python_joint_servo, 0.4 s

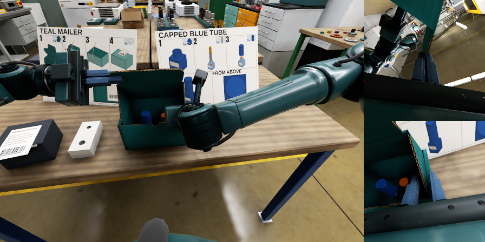R joints 101 29 -104 128 -148 92 106, 487 -72 123, 87 -2 -49, -3 -100 -1, 22. L joints 82 55 -80 95 -7 52 53, 478 85 239, -4 -100 1, 74 -2 67, 2. Torso joints 267. Base. Camera 113 -12 404, 75 -11 -65, -14 -99 0
right.servo_j([1.758, 0.501, -1.816, 2.240, -2.577, 1.604, 1.855])
right.gripper.move(0.022)
left.servo_j([1.429, 0.954, -1.396, 1.664, -0.115, 0.910, 0.916])
left.gripper.move(0.002)
torso.move(0.267)
base.move(0.000, 0.000, 0.000)

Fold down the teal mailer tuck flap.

right.servo_j([1.803, 0.526, -1.774, 2.303, -2.481, 1.604, 1.823])
right.gripper.move(0.029)
left.servo_j([1.413, 0.957, -1.389, 1.670, -0.117, 0.907, 0.885])
left.gripper.move(0.000)
torso.move(0.271)
